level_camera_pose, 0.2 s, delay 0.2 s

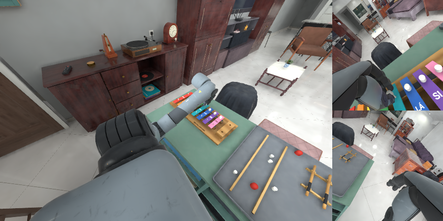R 488 211 -389, 0 100 0, 88 0 47, 96, tips 17 -13 122, 29 106 123, 6 107 125, -18 107 121. L 267 498 550, 0 100 -1, -78 -1 -63, 5, tips 16 -35 124, 24 -58 125, 6 -56 124, -14 -43 56. Base. Head 62 46. Camera 576, 0 72 69, 100 0 0
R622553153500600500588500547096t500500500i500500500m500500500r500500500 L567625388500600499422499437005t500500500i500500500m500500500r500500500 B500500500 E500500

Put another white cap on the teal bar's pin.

L567625388500600499422500437000t502490497i499507498m500504498
